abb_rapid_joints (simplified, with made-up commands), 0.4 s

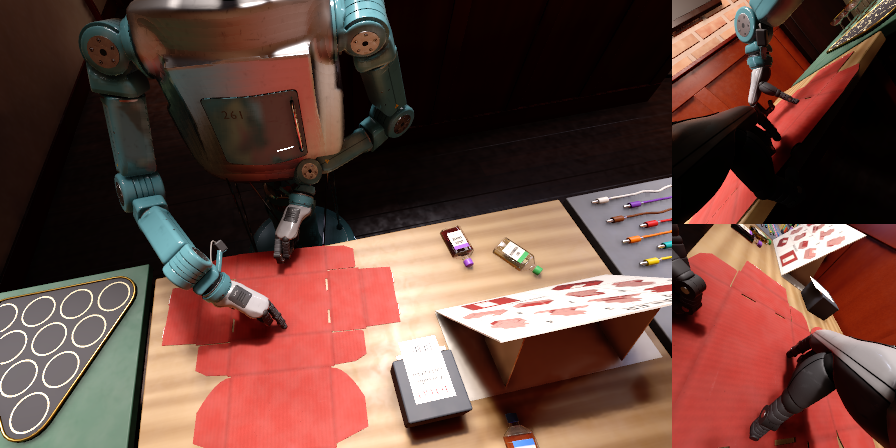R joints 29 14 -37 91 41 -65 -28, 468 -43 12, 1 0 -100, 47 88 1, 74, tips 16 -14 122, 15 106 124, 6 44 75. L joints -8 21 -57 114 -53 -46 62, 306 16 -2, 39 -14 -91, -86 31 -41, 30, tips 16 -16 107, 16 -78 107, 6 -44 74. Torso joints 277. Base. Camera 785 153 808, -57 0 -82, 8 100 -6
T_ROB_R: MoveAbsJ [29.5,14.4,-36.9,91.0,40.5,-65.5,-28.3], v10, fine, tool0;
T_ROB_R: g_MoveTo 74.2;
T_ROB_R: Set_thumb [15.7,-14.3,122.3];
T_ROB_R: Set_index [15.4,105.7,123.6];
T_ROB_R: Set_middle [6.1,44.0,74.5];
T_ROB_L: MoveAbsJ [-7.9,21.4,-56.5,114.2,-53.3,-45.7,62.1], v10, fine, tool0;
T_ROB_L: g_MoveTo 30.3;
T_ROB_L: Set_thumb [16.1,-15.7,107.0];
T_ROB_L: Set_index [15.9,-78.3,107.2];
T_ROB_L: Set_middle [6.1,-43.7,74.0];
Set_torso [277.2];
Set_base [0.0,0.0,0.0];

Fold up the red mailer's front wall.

T_ROB_R: MoveAbsJ [29.0,14.3,-37.2,88.9,40.7,-63.9,-29.6], v30, fine, tool0;
T_ROB_R: g_MoveTo 59.1;
T_ROB_R: Set_thumb [14.7,-4.7,125.3];
T_ROB_R: Set_index [15.4,108.5,123.1];
T_ROB_R: Set_middle [5.9,43.7,75.3];
T_ROB_L: MoveAbsJ [-6.2,21.1,-56.1,113.5,-51.1,-45.6,61.2], v30, fine, tool0;
T_ROB_L: Set_thumb [15.9,-16.0,106.6];
T_ROB_L: Set_index [15.7,-78.4,107.3];
T_ROB_L: Set_middle [6.1,-43.6,73.3];
